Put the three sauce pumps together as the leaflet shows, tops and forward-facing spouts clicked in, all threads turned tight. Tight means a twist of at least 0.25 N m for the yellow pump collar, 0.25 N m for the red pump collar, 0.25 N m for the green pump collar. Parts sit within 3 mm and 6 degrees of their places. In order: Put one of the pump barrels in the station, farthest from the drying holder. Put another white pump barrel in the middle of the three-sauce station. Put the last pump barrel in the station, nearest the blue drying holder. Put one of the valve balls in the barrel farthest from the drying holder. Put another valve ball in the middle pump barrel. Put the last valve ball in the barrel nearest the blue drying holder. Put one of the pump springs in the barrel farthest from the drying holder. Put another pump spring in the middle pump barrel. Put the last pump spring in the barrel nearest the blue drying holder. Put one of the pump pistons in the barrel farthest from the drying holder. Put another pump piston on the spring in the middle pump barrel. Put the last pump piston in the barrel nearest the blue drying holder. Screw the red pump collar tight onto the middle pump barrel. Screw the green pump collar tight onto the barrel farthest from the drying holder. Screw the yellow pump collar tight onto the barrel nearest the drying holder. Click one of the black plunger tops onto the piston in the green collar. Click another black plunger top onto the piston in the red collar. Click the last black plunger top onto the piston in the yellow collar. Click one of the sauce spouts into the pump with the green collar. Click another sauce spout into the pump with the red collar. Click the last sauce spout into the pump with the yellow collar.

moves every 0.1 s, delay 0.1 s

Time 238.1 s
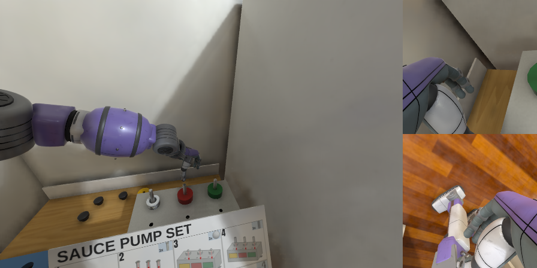C527 R548718186474551582475579444029t515525624i521569625m504569626r488570622e565599162 L491599355495600503446500416070t516496624i524411625m506410625r490460566e420523300

L449510512502501502500
L446511509501501502500
L446512506501501502500
L448513504501501502500
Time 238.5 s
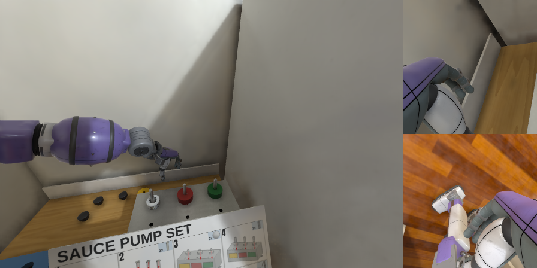C527 R548718186474551582475579444029t515525624i521569625m504569626r488570622e565599162 L470603361492600505445500417070t516496624i524411625m506410625r490460566e407529293

L448515502501501502500
L449518501501501502500
L454522499501501502500
L463524499
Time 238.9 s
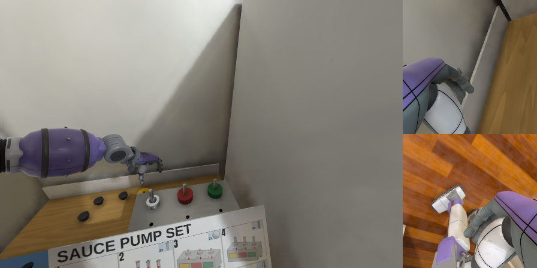C527 R548718186474551582475579444029t515525624i521569625m504569626r488570622e565599162 L448610362490599507443500418070t515496624i524411625m506410625r490460566e397534285

L473526499501500501500
L483525499
L492520499e499511499
L498513500e500510500
